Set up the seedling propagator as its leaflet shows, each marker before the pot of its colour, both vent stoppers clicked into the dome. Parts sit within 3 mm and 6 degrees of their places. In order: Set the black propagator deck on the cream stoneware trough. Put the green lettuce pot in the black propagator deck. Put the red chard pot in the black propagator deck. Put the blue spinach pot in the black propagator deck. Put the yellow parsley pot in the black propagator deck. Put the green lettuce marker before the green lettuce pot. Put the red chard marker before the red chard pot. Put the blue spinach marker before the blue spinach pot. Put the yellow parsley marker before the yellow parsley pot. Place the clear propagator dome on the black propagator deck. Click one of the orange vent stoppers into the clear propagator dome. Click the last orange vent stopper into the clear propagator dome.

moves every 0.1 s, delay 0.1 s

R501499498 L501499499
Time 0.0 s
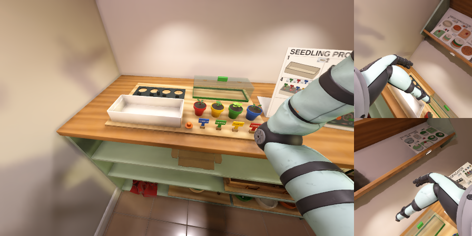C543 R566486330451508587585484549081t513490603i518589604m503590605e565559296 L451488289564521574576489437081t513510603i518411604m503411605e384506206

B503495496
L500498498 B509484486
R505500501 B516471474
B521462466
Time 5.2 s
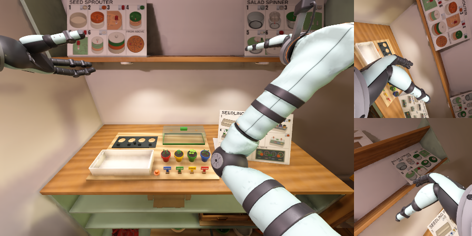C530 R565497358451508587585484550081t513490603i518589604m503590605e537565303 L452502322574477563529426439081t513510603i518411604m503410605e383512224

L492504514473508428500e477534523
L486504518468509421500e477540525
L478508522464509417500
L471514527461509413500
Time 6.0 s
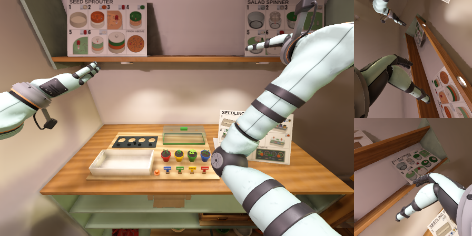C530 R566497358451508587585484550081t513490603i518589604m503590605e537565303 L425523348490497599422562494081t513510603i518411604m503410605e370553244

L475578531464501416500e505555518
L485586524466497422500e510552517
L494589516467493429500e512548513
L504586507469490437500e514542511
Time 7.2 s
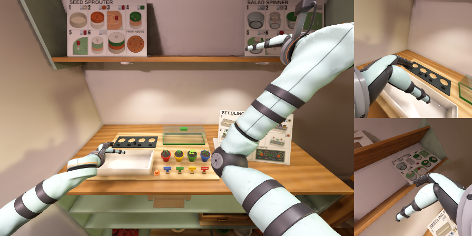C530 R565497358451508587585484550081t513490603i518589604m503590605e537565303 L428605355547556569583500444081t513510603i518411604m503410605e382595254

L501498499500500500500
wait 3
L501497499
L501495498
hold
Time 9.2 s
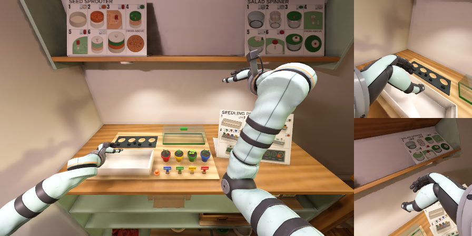C530 R546527360443535574572478566041t513514605i518566606m503567605e552591298 L428604355547556568583500444041t513486605i518434606m504433605e382594254

R472542503491491491500t500502500e533519491 Lt500497500i500504500m500503500
R472542503491491491500t500504500i500496500m500498500e534513492 Lt501487497i500510498m500507499
R472543503491492491500t500499500i500500499m500499500e532509494 Lt500499500i500502500m500501500
R473543504491492491500i500501500e519508494 Lt499504500i500498500m500501500
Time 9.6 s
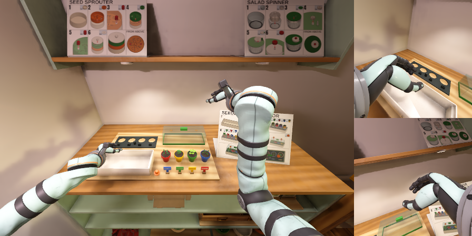C530 R532547362441552561560477577029t513520604i518560605m504562605e566599294 L428604355547556568583500444023t514476603i518443604m504439605e382594255

R472542504491491491500e505508494 Li500495501
R471542504491491491500e498508495
R471542503491492491500e495507496
R471541503491492491500e496504497
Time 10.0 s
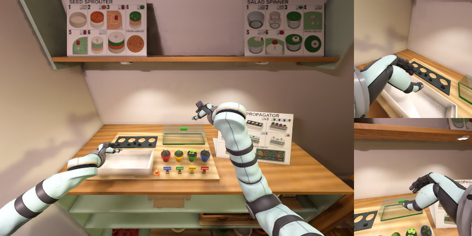C530 R519567363443568546547481586032t513517604i518562605m504562605e566602292 L428604354547556568583500444032t512483604i518439605m504438605e382594254

R472541504491492491500e502498500
R473542504491493491500e503495503
R473542504491493492500e496496503
R472541504492492492500e491496504
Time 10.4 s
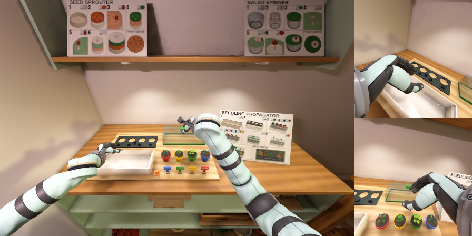C530 R506587365449581530534487593032t513517604i518562605m504562605e565601292 L428604355547556568583500444032t512483604i518439605m504438605e382594255

R470541504492492491500e493489508
R469538504492492491500e490484511
R470532504492493492500e487478514
R474519503494494494500e487475515
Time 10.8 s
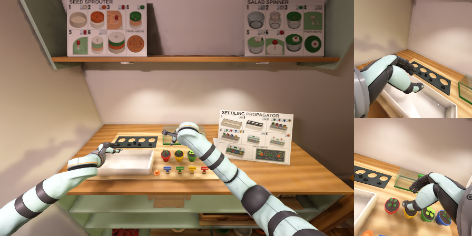C530 R492606366459590513522496598032t513517604i518562605m504562605e561595296 L429604355547556569583500444032t512483604i518439605m504438605e382594254

R480506502496496496500e487477512
R489499501498498498500e491485507
hold
hold
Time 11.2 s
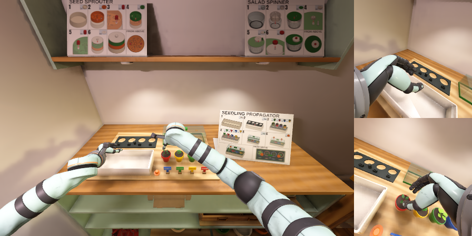C530 R485611367464593506517500599032t513517604i518562605m504562605e557589300 L429604354547556569583500444032t512483604i518439605m504438605e382594254

hold
hold
hold
R501497498
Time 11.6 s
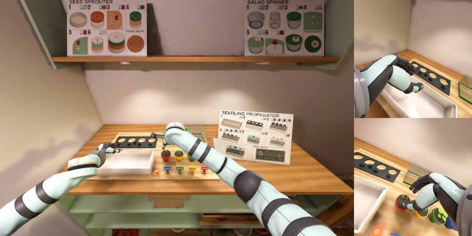C530 R485610367464593506517500599032t513517604i518562605m504562605e557589300 L429604355547556568583500444032t512483604i518439605m504438605e382594254

R502496498
hold
hold
hold
Re502493504
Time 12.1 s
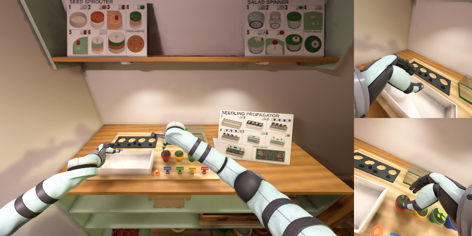C530 R485610367463593506517500599032t513517604i518562605m504562605e557589300 L429604355547556568583500444032t512483604i518439605m504438605e382594254

Re509481509
Re513471512
Re512467512
Re509465511
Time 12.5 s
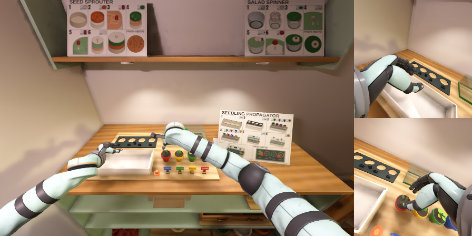C530 R485610367464593507517499599032t513517604i518562605m504562605e563578304 L429604355547556569583500444032t512483604i518439605m504438605e382594254

Re506465509
Re502467507
hold
hold
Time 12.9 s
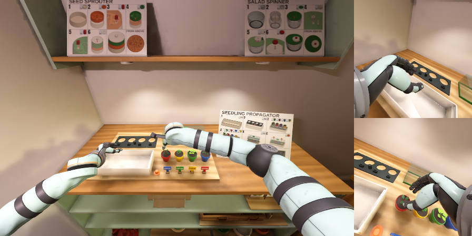C530 R485609367463593507517499599032t513517604i518562605m504562605e565565307 L429604354547556569583500444032t512483604i518439605m504438605e382594254

hold
hold
Le509516498
Le521534495
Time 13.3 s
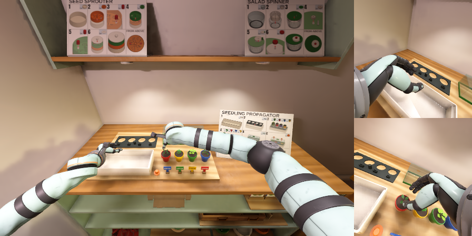C530 R485609367463593506517500599032t513517604i518562605m504562605e565565307 L429604354547556568583500444032t512483604i518439605m504438605e384597254

Le530541494
Le536540496
Le540538497
Le543534499
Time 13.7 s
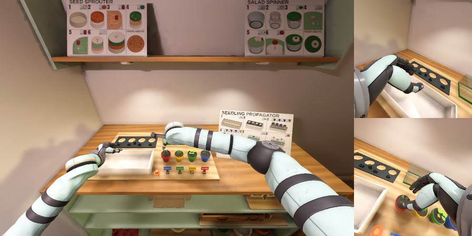C530 R485610367463593506517500599032t513517604i518562605m504562605e565565307 L429604354547556568582500443032t512483604i518439605m504438605e398615252

Le547530501
Le550526503
Le542518504
hold
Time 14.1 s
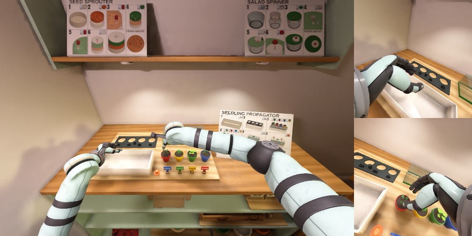C530 R485610367463593506517500599032t513517604i518562605m504562605e564565307 L428604354547556568582500443032t512483604i518439605m504438605e418625252

hold
hold
B501501500
B505507500
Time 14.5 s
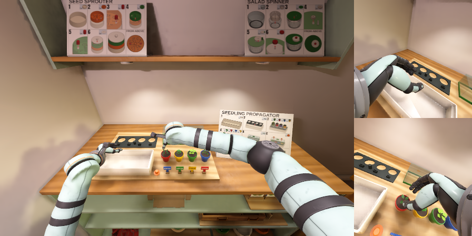C530 R485609367463593506517500599032t513517604i518562605m504562605e564565307 L428604354547556568583500444032t512483604i518439605m504438605e419626253

B513516500
B520526500
B526534500
B532541500
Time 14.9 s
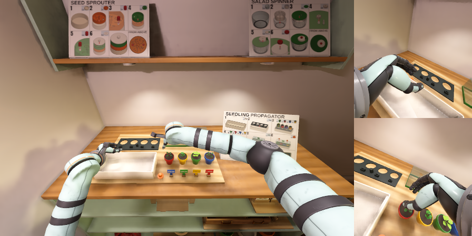C530 R484609368463593506517500599032t513517604i518562605m504562605e562565308 L428604355546556569583500444032t512483604i518439605m504438605e417626254

B535546500
B537548500
B537548500
B535546500
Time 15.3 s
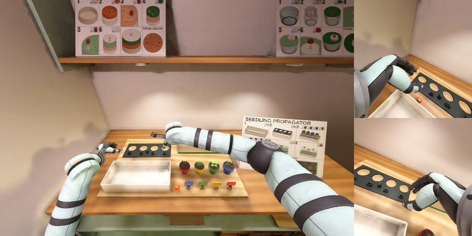C530 R485610367464593506517500599032t513517604i518562605m504562605e565565307 L429604354547556568583500444032t512483604i518439605m504438605e419626252

B532541500
B527534500
B520526500
B513517500
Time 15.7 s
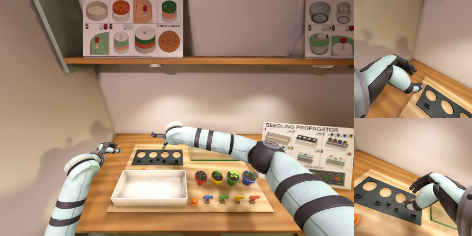C531 R486610366464593506517500599032t513517604i518562605m504562605e567565305 L429604354547556568583499444032t512483604i518439605m504438605e421626251

hold
hold
hold
hold
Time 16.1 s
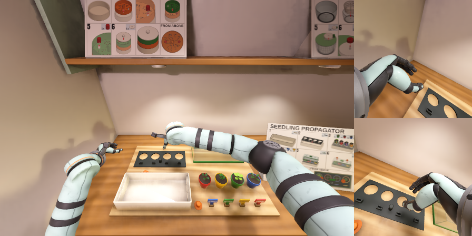C530 R486609367463593507517500599032t513517604i518562605m504562605e565565307 L429603354547556569583500444032t512483604i518439605m504438605e419626253

hold
hold
hold
hold
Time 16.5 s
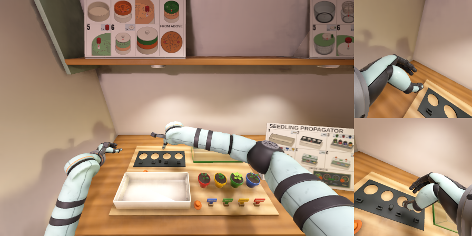C530 R485610367464593506517500599032t513517604i518562605m504562605e565565306 L429604354547556568583500444032t512483604i518439605m504438605e419626252

hold
hold
R498507499500499499500 L504497505500503501500
R494517499500497498500t500504500i500496500m500498500 L508496512499507501500
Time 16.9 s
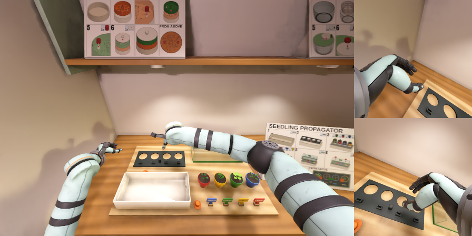C530 R485611367464593506516500599032t513517604i518562605m504562605e563566307 L429604356548556568582500442032t512483604i518439605m504438605e418625254

R491527499500496498500t500501500i500499500m500499500 L513495518499511502500
R490532499500495498500t500505499i500496499m500498499 L518494524499514503500
R493527499500495498500t500499500i500501500m500499500 L520493527499516503500
R498519499500497498500m500500501 L520492527499517503500
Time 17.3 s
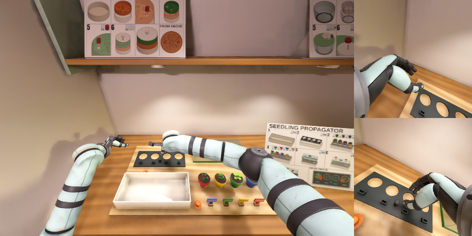C530 R481625367467595503508500600027t513520604i518559605m504560605e558573305 L438602367560560553566502425032t512483604i518439605m504438605e415619263

R500509498m500501501 L521492524499517503500
L521492519499517503500
L517493512498517503500
L513495506498517503500
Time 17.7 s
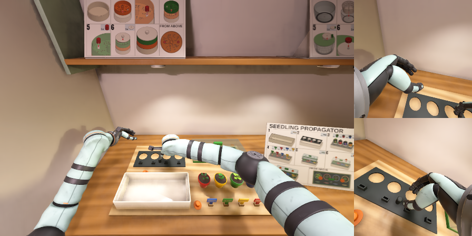C530 R481627366468595503508500600030t513518604i518561605m504561606e557574305 L445600374568564535544502410032t512483604i518439605m504438605e412610274

L512495503499517503500
L512495501499517503500
R501498499 L512496499498517502500
L510496497498517503500
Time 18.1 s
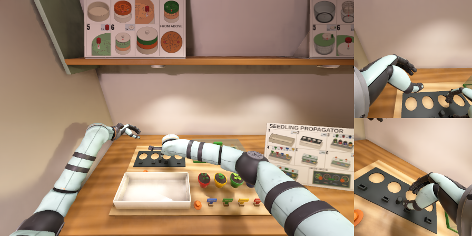C530 R481627367468595503508500600030t513518604i518561605m504561606e558574305 L450599375572567517522501402032t512483604i518439605m504438605e410603279

L508496496499517503500
L506497494499517503500
L504497493498517503500
L503497492498517503500
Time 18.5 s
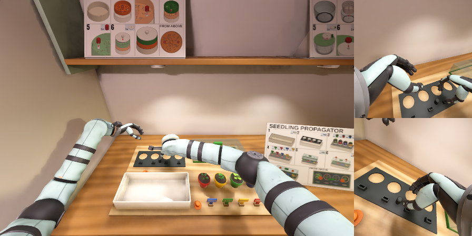C530 R481627366468595503508500600030t513518604i518561605m504561606e557574305 L453599372570571496496499400032t512483604i518439605m504438605e409598284

L502497492499517503500
L500498492499517503500
L498498490498517503500
L496497488498517503500
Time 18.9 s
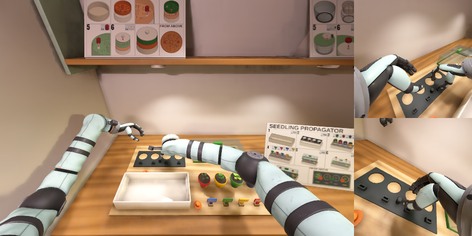C530 R481627366468595503508500600030t513518604i518561605m504561606e557574305 L452599367563574474467496406032t512483604i518439605m504438605e410592288

L493498487498516503500
L491499487498516503500
L492499488499516503500
L493499489499515503500
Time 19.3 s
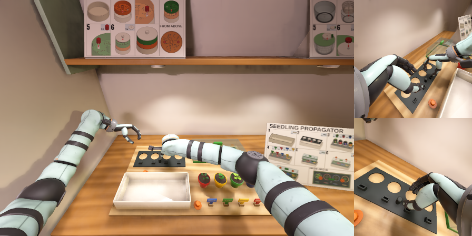C530 R481627366468595503508500600030t513518604i518561605m504561606e558574305 L447599362551575459445492417032t512483604i518439605m504438605e410586291

L494498491499512503500
L496498493499508502500
L499498496499504501500
hold
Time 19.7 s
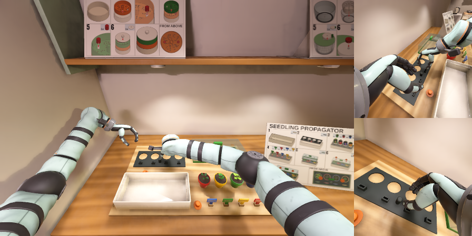C530 R481627366468595503508500600030t513518604i518561605m504561606e558574305 L445599360545576453437490423032t512483604i518439605m504438605e410583293

hold
hold
R499506499
R496514500500499500500
R495519500
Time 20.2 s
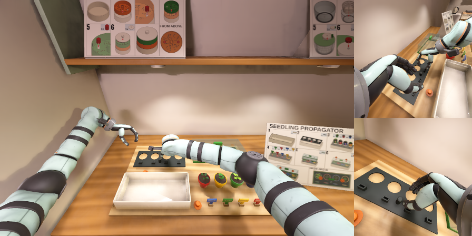C530 R480629367468595503508500600030t513518604i518561605m504561606e556576304 L445599360545576452437489423032t512483604i518439605m504438605e410582293

R494522499
R495519499500500500500
R496514499 L501498498
R498507499
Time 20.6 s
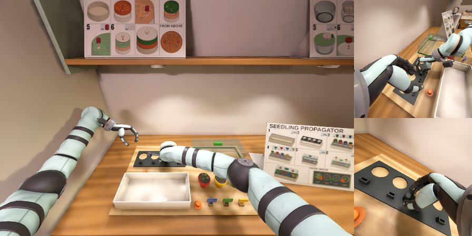C530 R477639367468595502507500600030t513518604i518561605m504561606e550580302 L446599360545576452437489423032t512483604i518439605m504438605e410582293

hold
hold
hold
Rt500504500i500495500m500494499
hold
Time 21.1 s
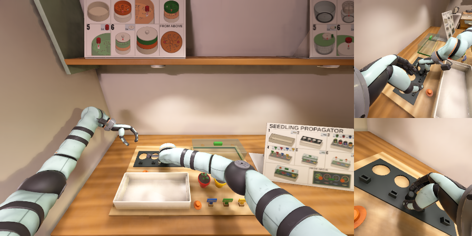C530 R477640367468595502507500600030t513518604i518561605m504561606e550581302 L445599360545576452437489423032t512483604i518439605m504438605e410582293

Rt500504500i500494500m500494500
Rt500503500i500494500m500495500
Rt500503500i500494500m500495500
Rt500503500i500494500m500495500
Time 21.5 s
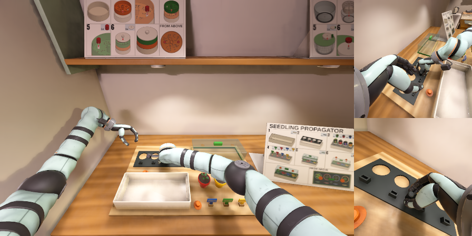C530 R477640367468595502507500600018t513523604i518553606m504553605e550581302 L445599360545576452437489423032t512483604i518439605m504438605e410582293

Rt500503500i500494500m500495500
Rt500504500i500499500m500495500
Rm500495500
Rt500503499i500495498m500499499
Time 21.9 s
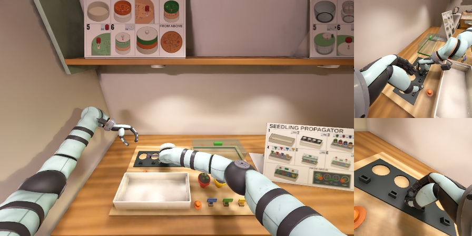C530 R477640367468595502507500600011t513526605i518550606m503548606e550581302 L445599360545576452437489423032t512483604i518439605m504438605e410582293

Rt500507498i499491497m500498498
Rt500509497i499490497
R501493498501500500500m500497498e500495502
R501484498502500500500m500497499e504490504
R502473498503500500500
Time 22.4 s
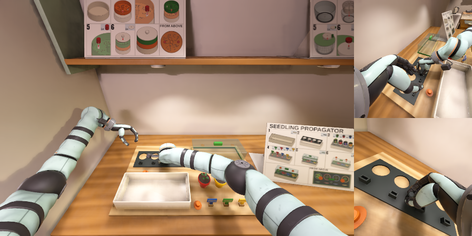C530 R476638367468595503507499600010t513526604i517548606m503548605e551579303 L445599360545576452437489423032t512483604i518439605m504438605e410582293

R502462498504500500500
R501457495505500500500t501510497i500491497
R501458488505499500500t501512497i500490497m501496499
R501468476504499500500t501513496i499490496m501496498
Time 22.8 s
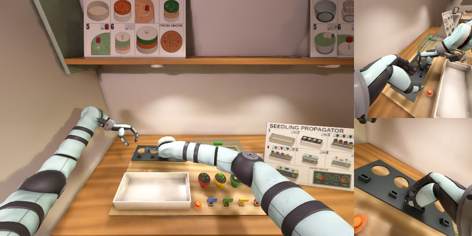C530 R477622365468594509507493599009t513526604i518548606m503548605e557572305 L445599359545576452437489423032t512483604i518439605m504438605e410582293

R501484461e515495501
R501494452m500495497e513500500
R501498450t502512496m500495498e510504499
R501500449e506506499
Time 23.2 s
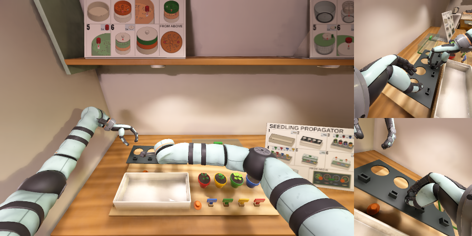C530 R477616349468594512507490599009t513527604i517548606m504548605e564571305 L445599360545576452437489423032t512483604i518439605m504438605e410582293

R501499449e502507498
R501501450499501500500e499507498
R500503452e496507498
R500506460e494509498
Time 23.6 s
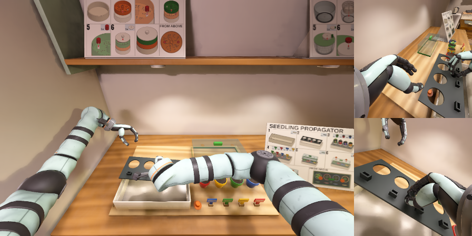C530 R477617327468594512508490599009t513527604i517548606m504548605e564575305 L445599360545576452437489423032t512483604i518439605m504438605e410582293

R501507471
R501505483
R500501493
R501499497
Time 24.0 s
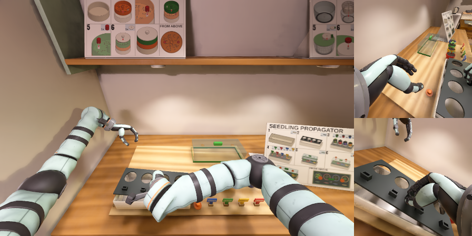C530 R477620317468594512508490599009t513527604i517548606m504548605e562577304 L445599360545576452437489423032t512483604i518439605m504438605e410582293

hold
hold
R500498499499499499500
R499499499499498499500
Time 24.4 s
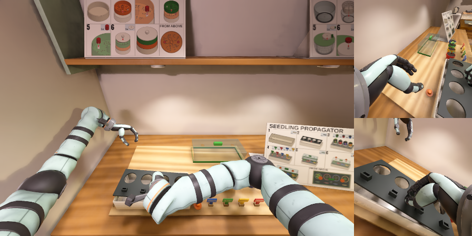C530 R477620317468594511507491599009t513527604i517548606m504548605e562577304 L445599360545576452437489423032t512483604i518439605m504438605e410582293

R499499499499498499500
R500499499498498499500
R500499499498498498500
R500499499
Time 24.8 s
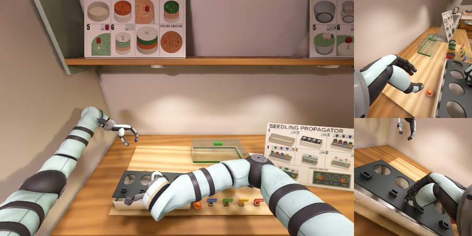C530 R477621317470595508504493600009t513527604i517548606m504548605e562577304 L445599360545576452437489423032t512483604i518439605m504438605e410582293

R500498499
R500498499499500500500
R501498499
hold
